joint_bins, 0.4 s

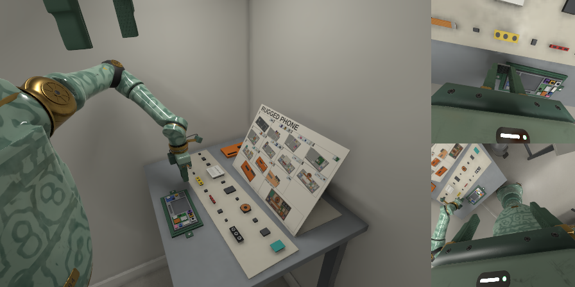R joints 148 -3 -95 63 -89 136 -159, 344 54 598, 0 0 -100, 0 -100 0, 110. L joints 36 93 -71 116 -124 62 39, 275 469 65, 0 0 -100, 45 -89 0, 25. Torso joints 377. Base. Camera 479 -217 603, -9 86 -50, 100 5 -8

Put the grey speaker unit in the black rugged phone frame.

128 128 128 128 128 128 128 255 121 112 124 144 94 134 161 44 128 128 128 128
